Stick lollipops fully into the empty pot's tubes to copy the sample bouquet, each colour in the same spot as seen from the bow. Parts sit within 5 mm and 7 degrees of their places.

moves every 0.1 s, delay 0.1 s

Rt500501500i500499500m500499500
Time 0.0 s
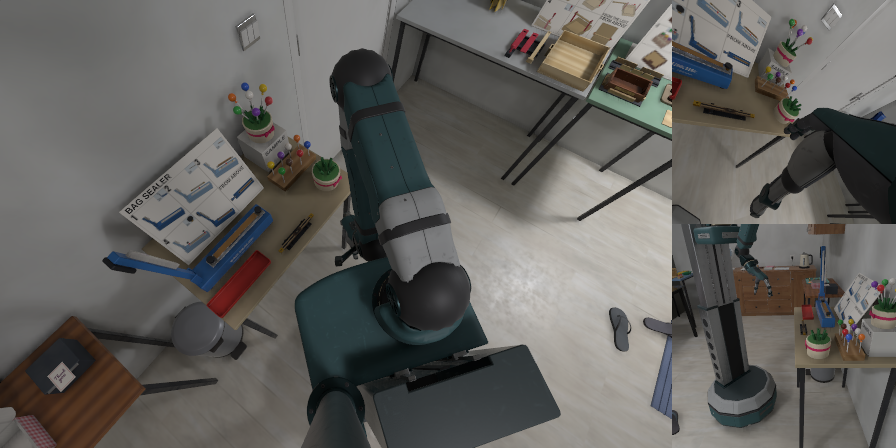C565 R510718340499600500472500596096t515488623i521606624m504606625e509588355

R498499504t500512501i500488501m500488500
R495497511501499500500t500511501i500487501
R490494522502498500500t500514501i500487501m500488500
R485492534504497500500t500513500i500488500m500488500
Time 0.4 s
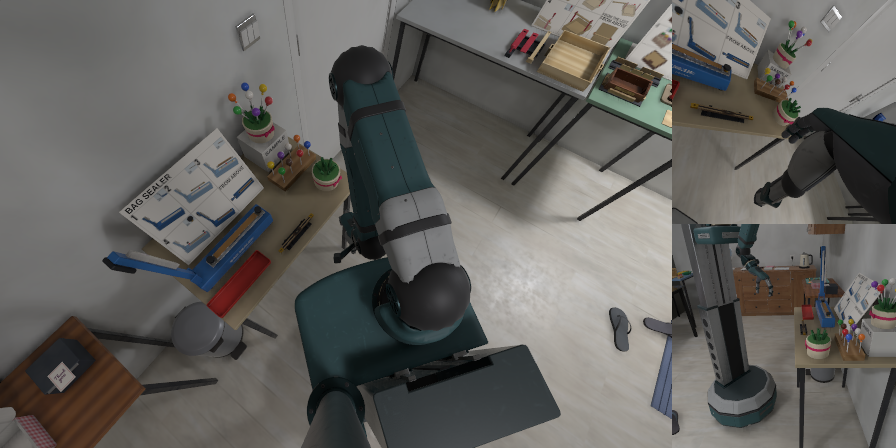C565 R508717343499600501471499596081t515498624i521594625m504596625e509587355

R480490543505497501500t500512500i500489500m500488500
R478488547506497501500t500512500i500490500m500488500
R477488548508496501500t500511500i500489500m500488500
R477488549509496501500t500510500i500490500m500489500
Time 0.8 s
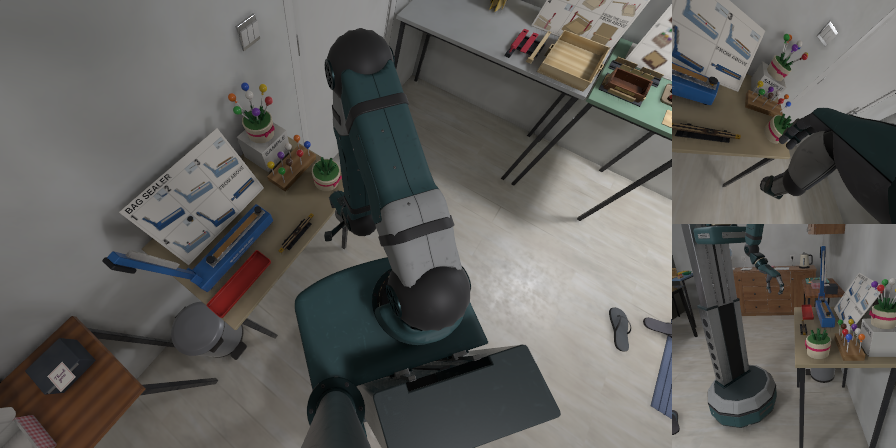C565 R500713361498600508467492594054t515513624i521581626m504582625e508578351

R478488549509497502500t500503500i500494500m500495500
R478487549509497502500t500502500i500497500m500496500
R478488548510497502500t500499500i500498500m500499500
R477488548510497502500t500504499i500496499m500498499
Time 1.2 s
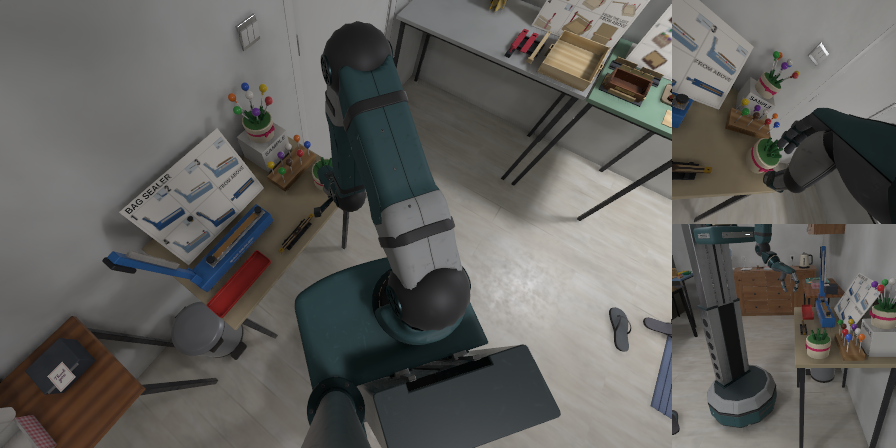C565 R489707385495597523462477590039t515519625i521572626m504573625e506574349

R477489548510497501500t500500499i500499500m500499500
R478489548510497501500t500505499i500497499m500498499
R478489548510498502500t500499500i500501500m500501500
R478488549510498502500t500505500i500498500m500499500
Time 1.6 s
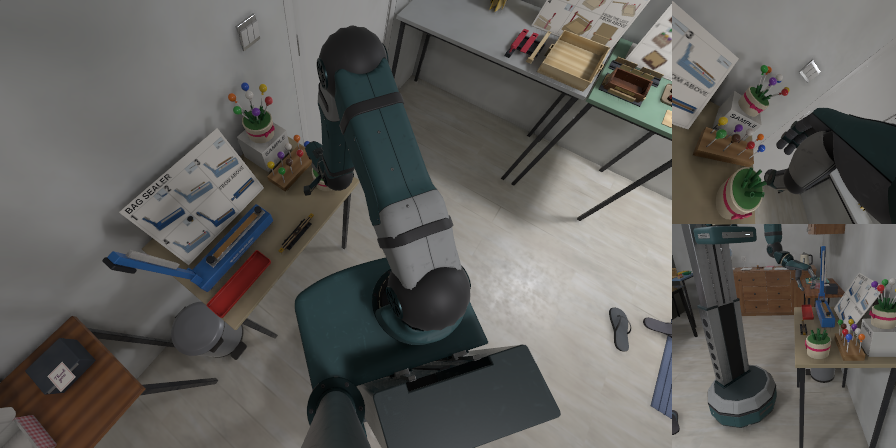C565 R480702406492593535459465584034t515522624i521569625m504571625e505576349

R477488548509498502500t500500501i500503501m500501501
R478489547508498501500i500502500
R479489545507499501500
R482490541506499501500
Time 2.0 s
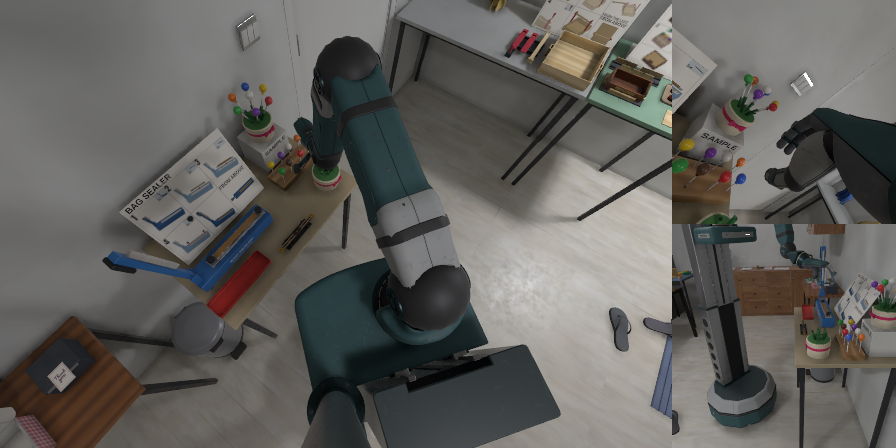C565 R470698426490588545458455579035t515522624i521571625m504572626e503582351

R485491534505499501500
R488494527504499501500
R491495520
R494497513
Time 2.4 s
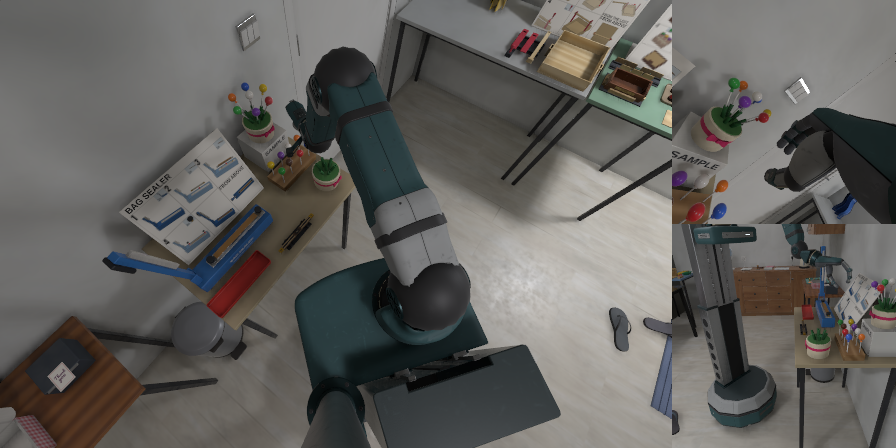C565 R465695438488586550458450576035t515522625i521572625m504572626e502586352

R496498507501500500500
hold
R500500500
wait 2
R500502500
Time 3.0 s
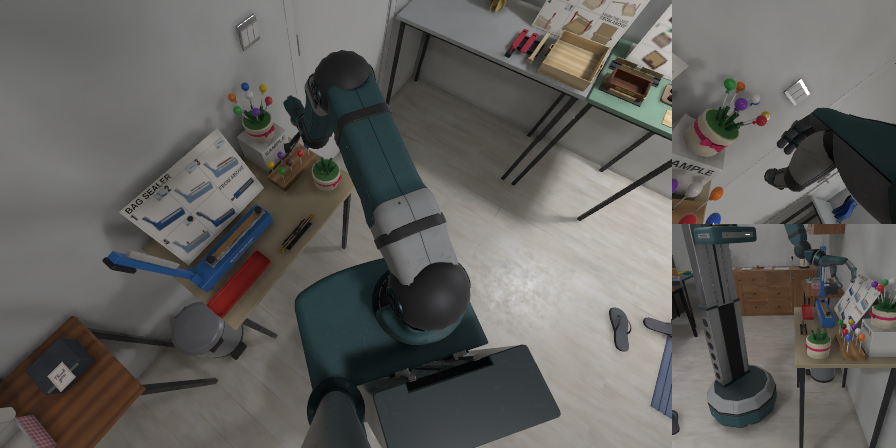C565 R464694440488585551458450575035t515522625i521572625m504572626e502587352

R500506500e500506500
R500512500e500512500
R500518500e500518500
R500523500e500523501
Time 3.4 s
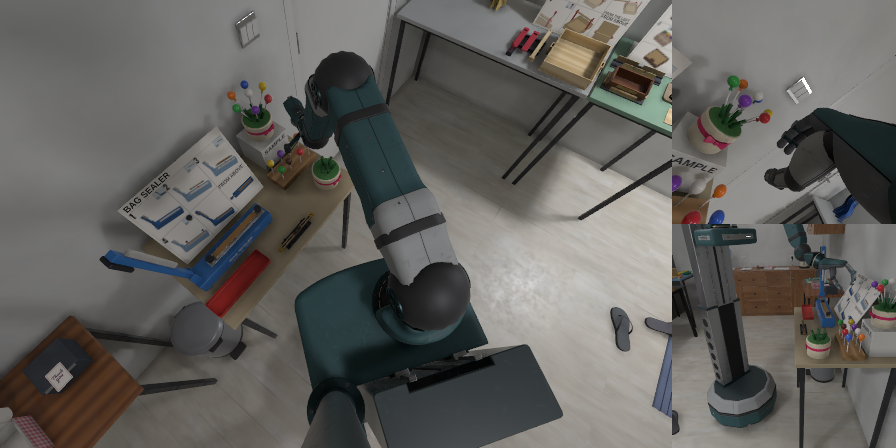C565 R463695440488585551458450575035t515522625i521572625m504572626e502587352

R500526500e500526501
R500525500e500525501
R500521500e500521500
R500519500e500520500
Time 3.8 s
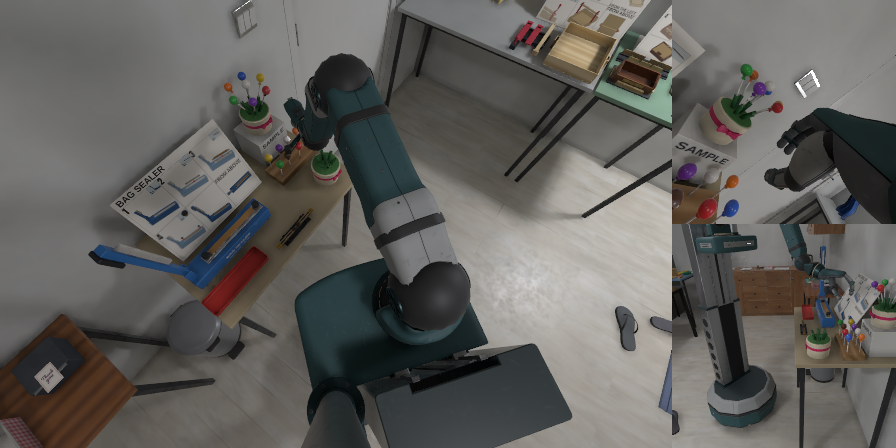C565 R464696440488586551458450575035t515522625i521572625m504572626e502589353

R500520500e500521500
R500522500e500522500
R500520500e500521500
R500520500e500520500
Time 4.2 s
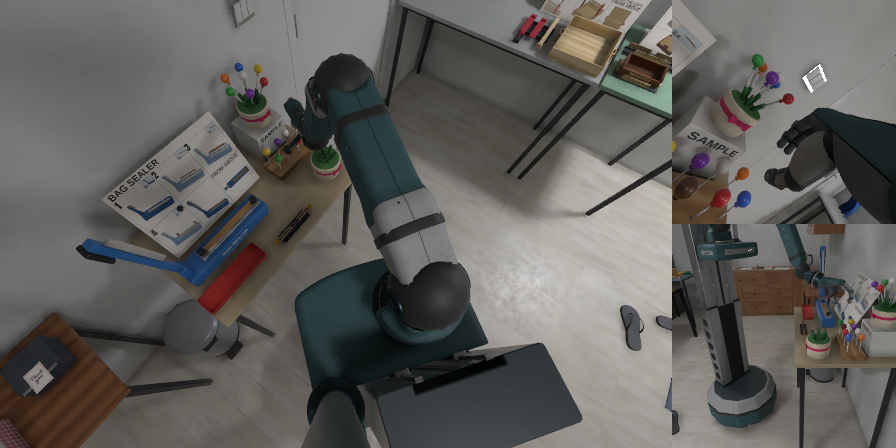C565 R464696440488585551458450575035t515522625i521572625m504572626e502588353

R500519500e500519500
R501520500e500520500
R500520500e500520500
R500519500e500519500
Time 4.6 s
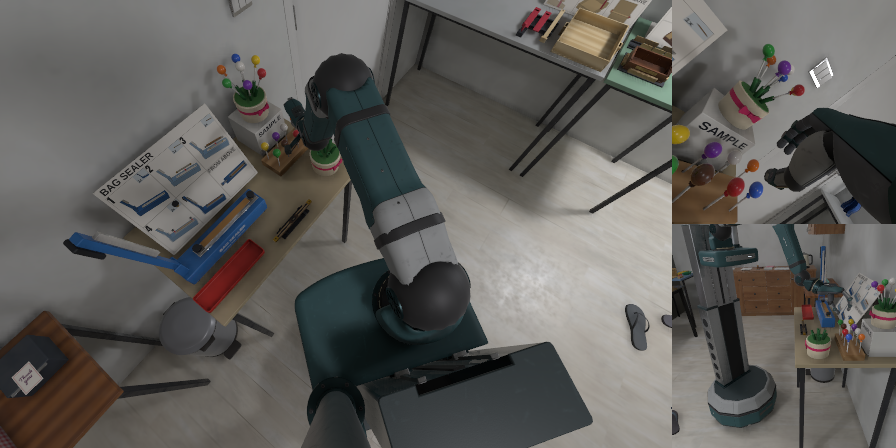C565 R464696440488586551458450575035t515522625i521572625m504572626e502588353

R500517500e500518500
R500518500e500519500
R500520500e500520500
R500518500e500519500
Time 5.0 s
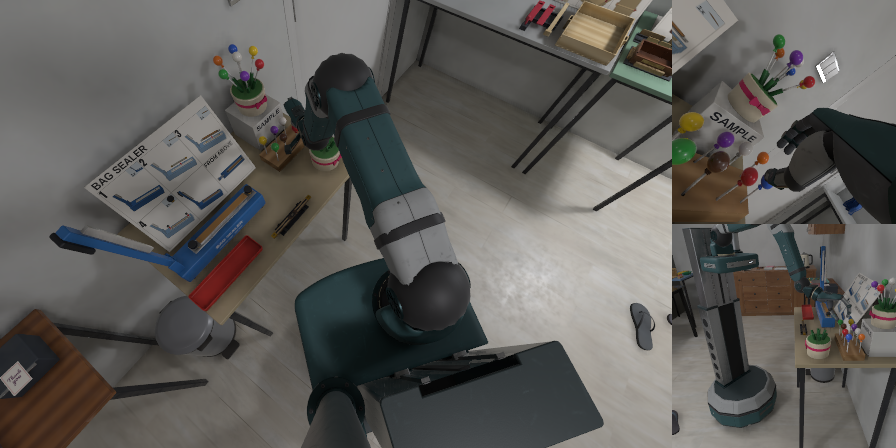C565 R463696440488585551458450575035t515522625i521572625m504572626e502588353

R500513500e501514498
R500506500
hold
hold
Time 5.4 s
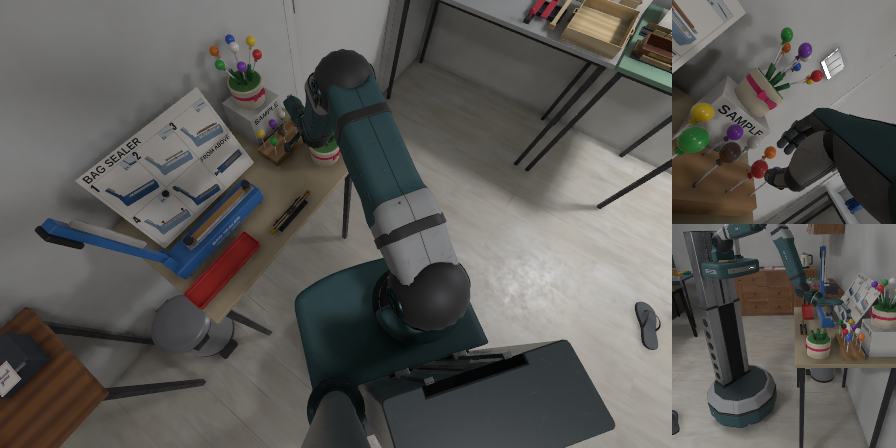C565 R463693440488585551458450575035t515522625i521572625m504572626e502586352

hold
hold
R500505501
R499511504
R498517506
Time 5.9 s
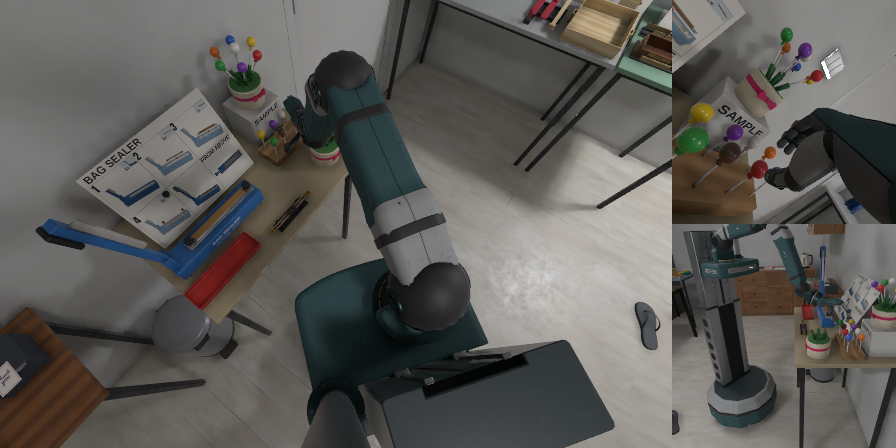C565 R463695440488586550458450575035t515522625i521572625m504572626e502589353

R497520508
R497519509
R497516508
R498512506
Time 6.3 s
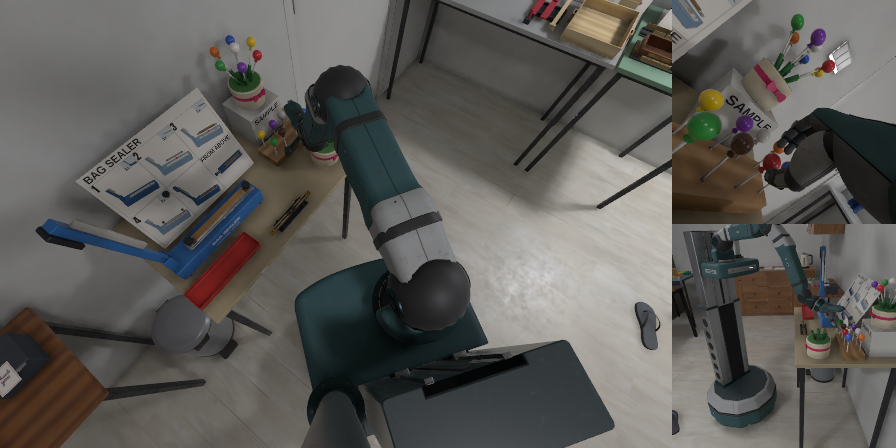C565 R462703444488586550458450575035t515522625i521572625m504572626e501597355

R499508504
hold
hold
R500500500
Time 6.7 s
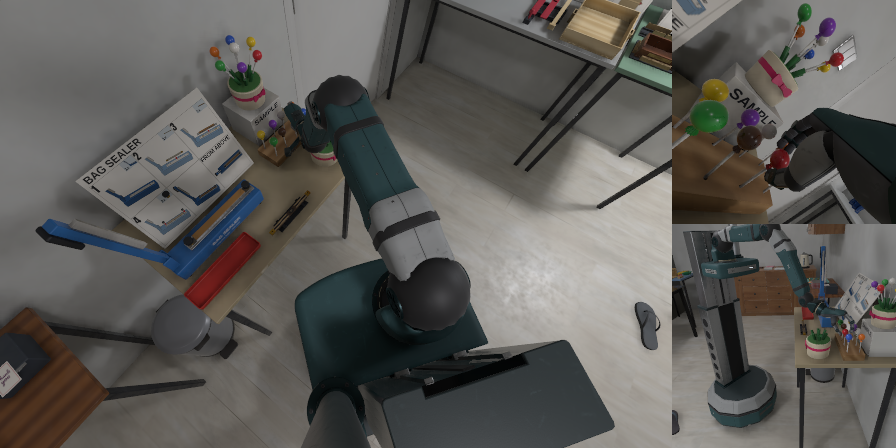C565 R462706445488585551458450575035t515522625i521572625m504572626e501600355

hold
Rt501508500i500497500m500496500
Ri501497501m500497501
Ri501497501m500497501
Ri500497501m500497501
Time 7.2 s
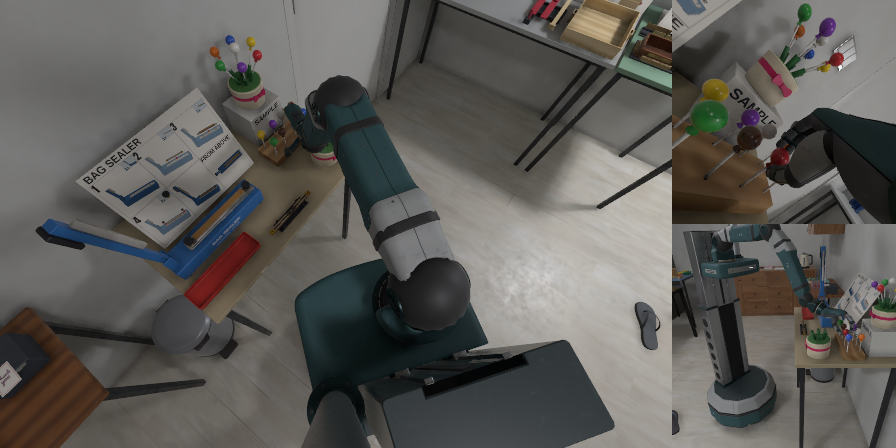C565 R462706445488585551458450575026t516529625i522569626m504569627e501600355

Rt500502500i500497500m500496500
Rt500503499i500497500m500495499
Rt500504499i500497500m499495499
Ri500497500m499495499
Rt499506499
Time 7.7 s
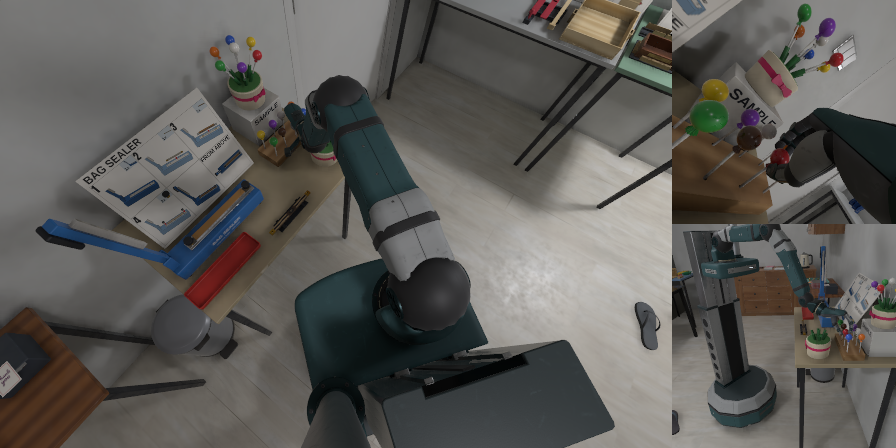C565 R462706445488585551458450575023t516529625i522567627m503566627e501600355

Rt499507499
Rt499508498
hold
hold
R500493500
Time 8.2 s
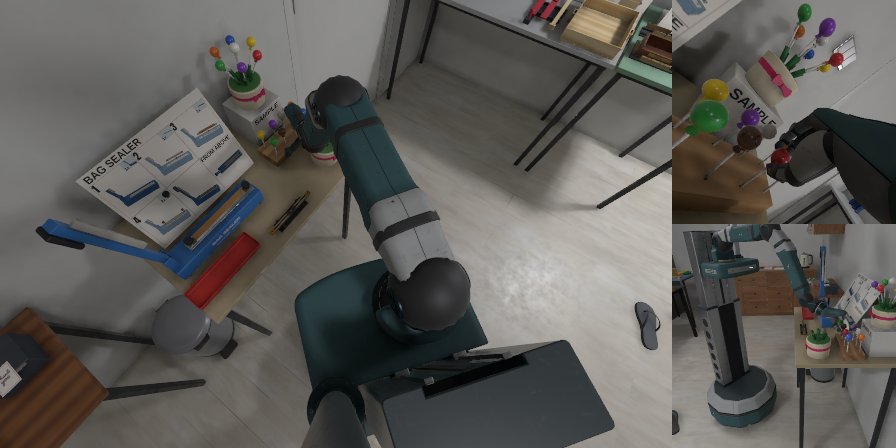C565 R462706445488585551458450575022t516530625i522567627m503566627e501600355

R500485500
R501479500
R502477500
R508475498500502502500
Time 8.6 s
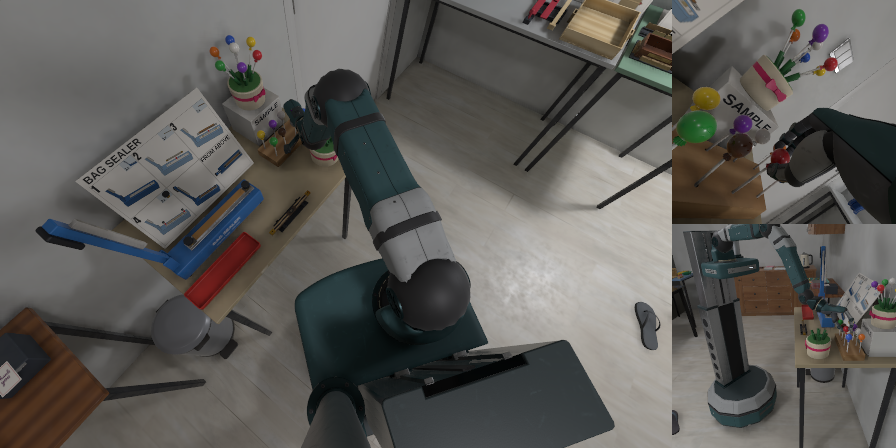C565 R462699445488585551458450575023t516530624i522567627m503566627e502593354

R515473495499504504500
R525469491498506506500
R533465489498508508500
R539465487498510511500
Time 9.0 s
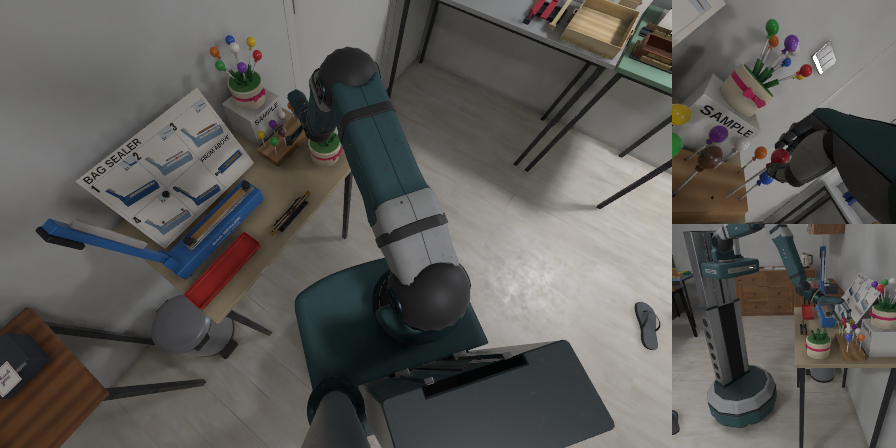C565 R470687442486585550466448579022t516530624i522567627m503566627e507580351

R542468485498511512500
R546474484498512513500
R549480483499513513500
R552489482499513512500
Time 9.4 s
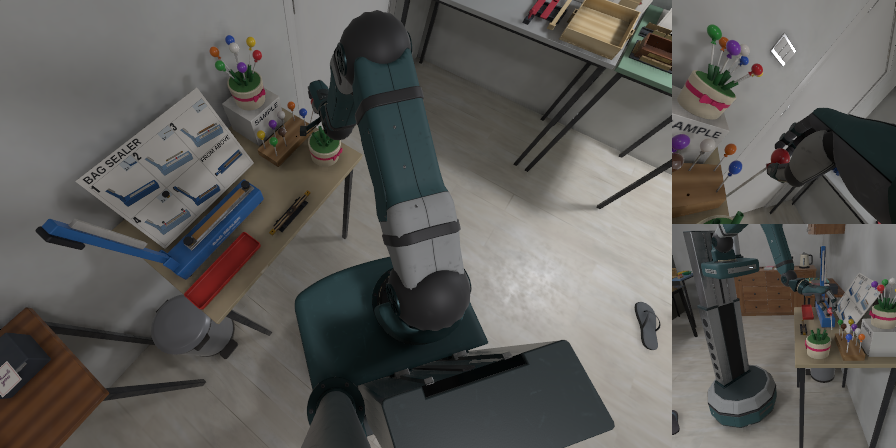C565 R487675436479583551489446583022t516530624i522567627m503566627e516567348

R551497481499512511500
R545505483500511508500
R536510487500508506500
R523512492500505503500
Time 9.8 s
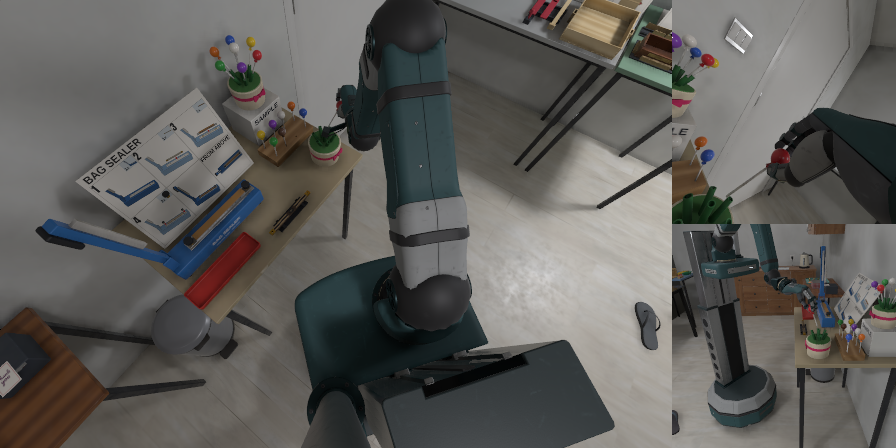C565 R504673430476581554508446584022t516530624i522567627m503566627e522564347

R512510496500503501500
R504506499
R501503500
R500502500500500500500
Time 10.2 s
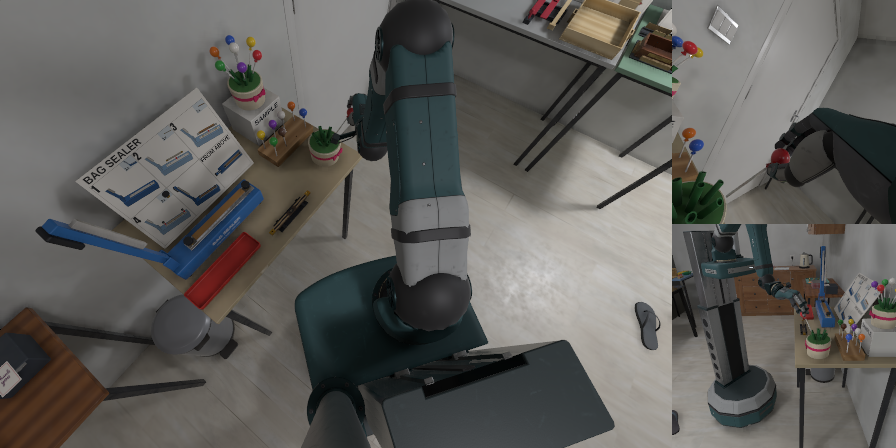C565 R510677427476580555514447583022t515530624i522567627m503566627e525567349

hold
hold
hold
R498502499501499499500
R496503499503498498500
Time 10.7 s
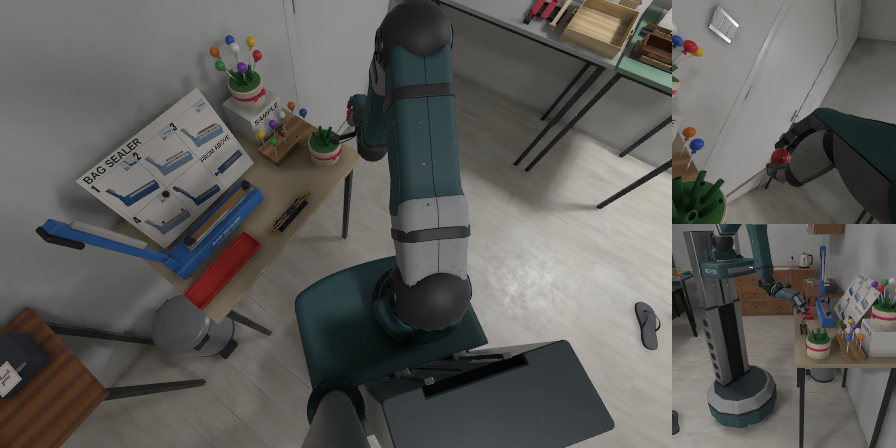C565 R510678427476580555514447583022t515530624i522567627m503566627e525568350

R496505499
R496506500501499499500
R496508500
R495511500501499500500
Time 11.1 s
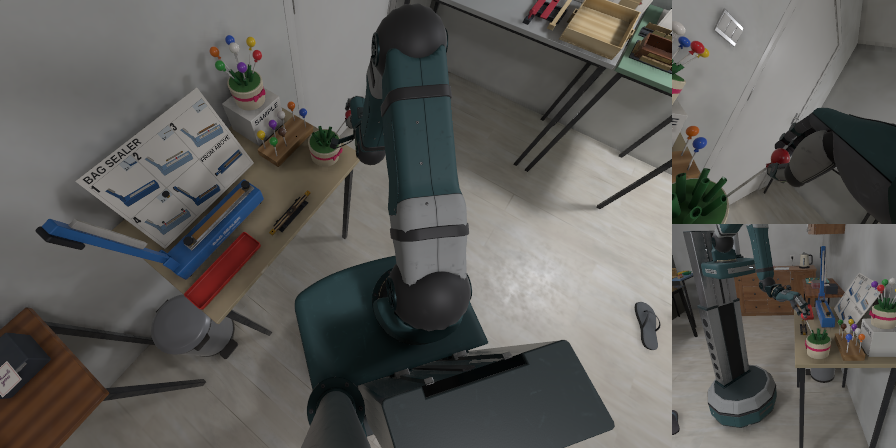C565 R509679427477579557512444582022t515530624i522567627m503566627e524570351

R494513501501499500500
R494514501501499500500
R494513500
R495511500500499500500
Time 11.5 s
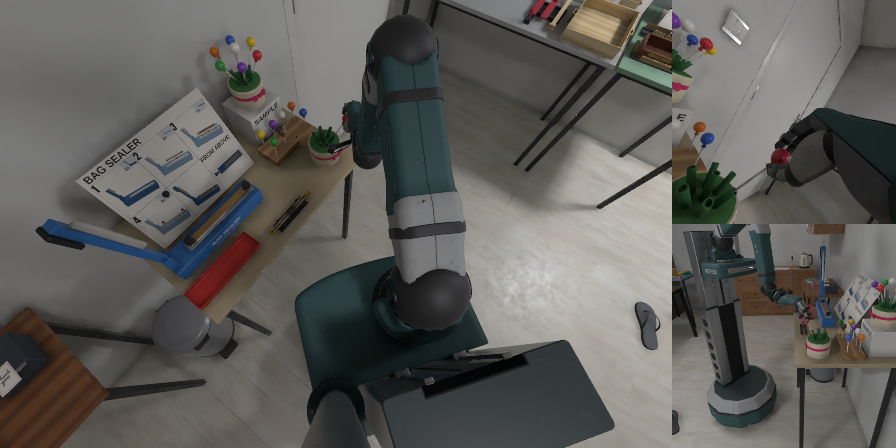C565 R506684428476578557510443582022t515530624i522567627m503567627e523575353

R496507501
R498505500
hold
hold
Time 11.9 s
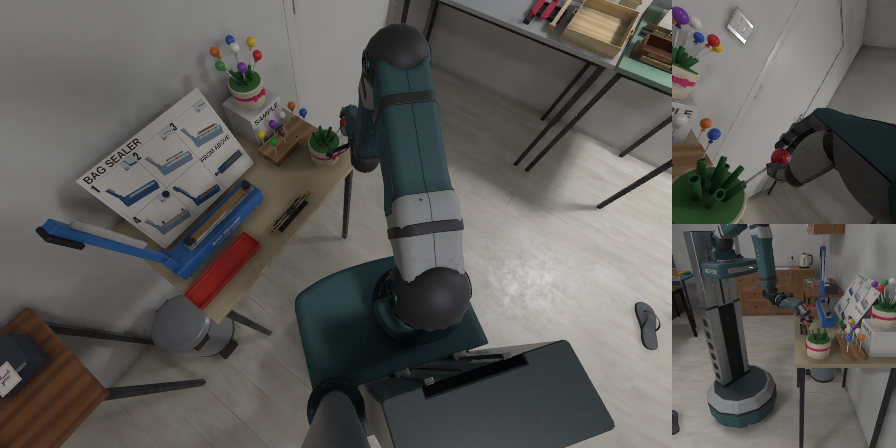C565 R505688428475578557509443582022t515530624i522567627m503567627e522578354

hold
Rt499500500i500498500m500497499
Ri500499500m500499500
Rt500499500i500501500m500501500
R500499500t500498500i500504500m500503500
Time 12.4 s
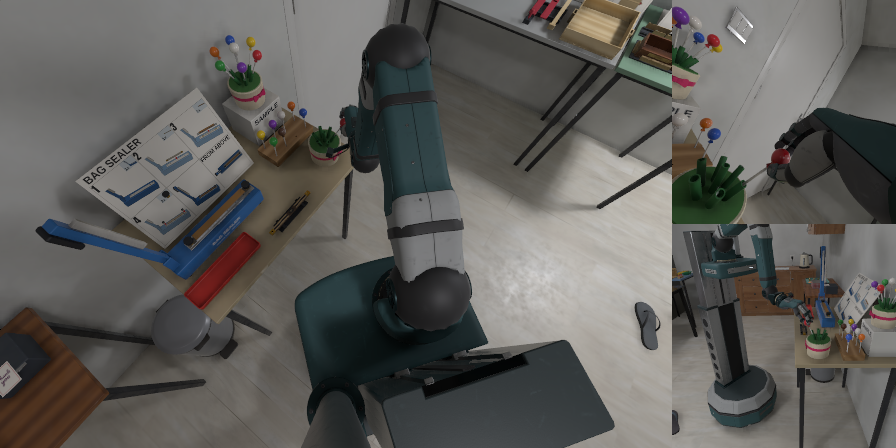C565 R505688428475578557509443582024t515529625i522567627m502567627e521578354

R501494497t501496500i500506500m500505500
R503489494t500492500i499507499m501507499
R500488493t500495500i499503499m501504499
R493491495500498500500i499500499m501501499
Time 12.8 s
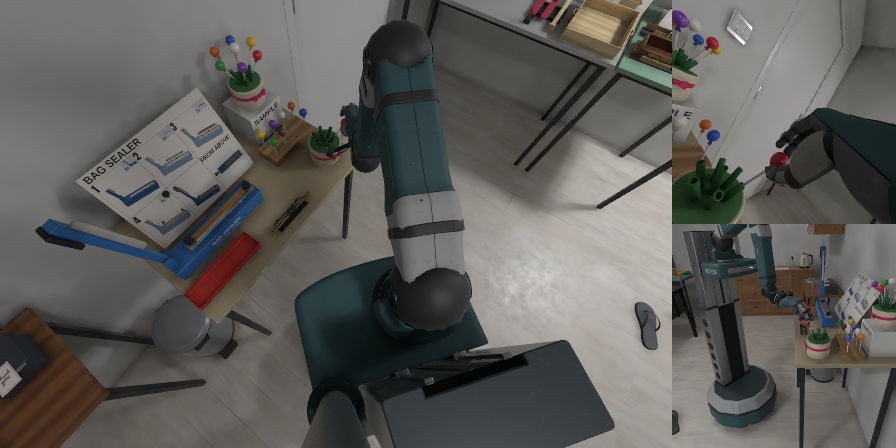C565 R505685426476578557510443582035t515523625i522574626m503573627e522574353

R480497498499496500500i500498499m501498499
R467501501498494500500
R456504503497492500500
R448505503497491500500
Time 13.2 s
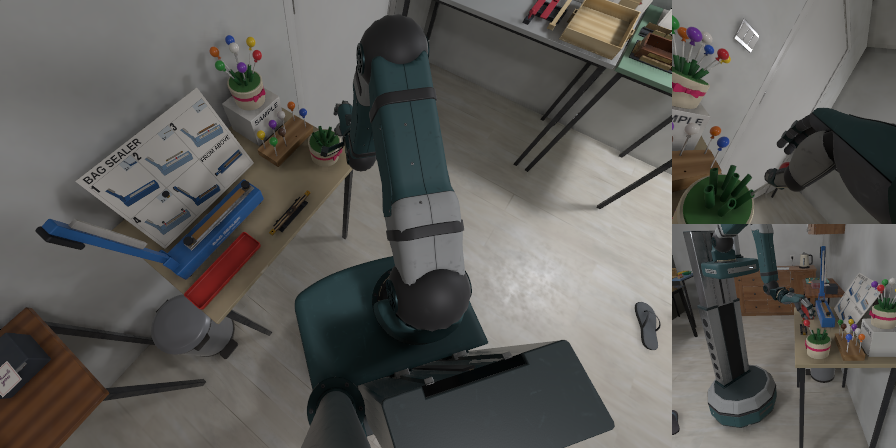C565 R495684425472579554504445583035t515522625i521572625m504572626e516574351

R444506504496490500500
R443507503495490500500
R442507503495491499500
R442508503496491499500
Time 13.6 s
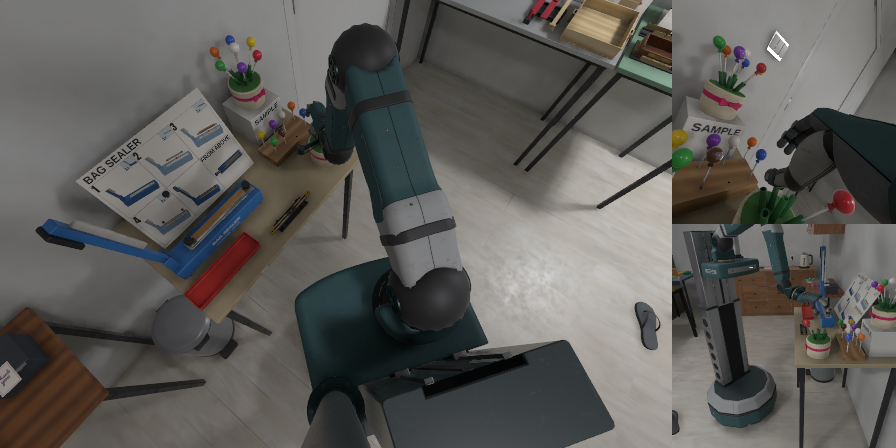C565 R473687427466583545493450586035t515522625i521572625m504572626e505577350

R443509502496491499500
R445510502496492499500
R450510502497493500500
R458509501498494500500
